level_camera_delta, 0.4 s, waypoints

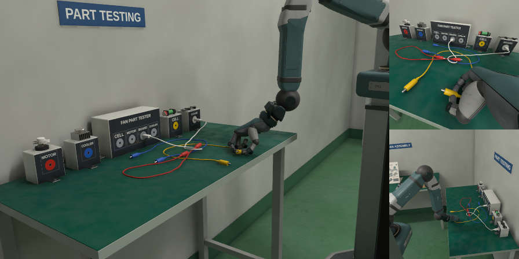R 133 351 1070, -31 83 -47, -76 8 65, 1, tips 18 35 106, 20 57 107, 6 45 63. Base. Camera 1148, -1 24 97, 100 3 0

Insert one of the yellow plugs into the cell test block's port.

R489451516491512496499t501506497i500494498m500500500 B500500500
